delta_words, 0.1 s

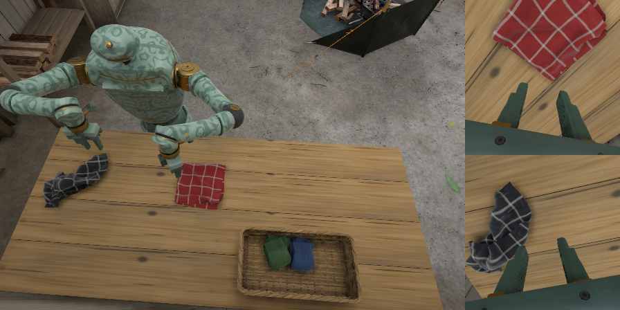R -535 903 525, -1 100 -9, 100 0 -5, 40. L -209 930 438, -1 100 -9, 44 -7 -89, 40. Base. Camera 1900, 1 88 48, 100 -1 0

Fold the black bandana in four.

R down 4 near 9 tipaway 0 L left 1 down 4 near 9 tipaway 0 B498447504
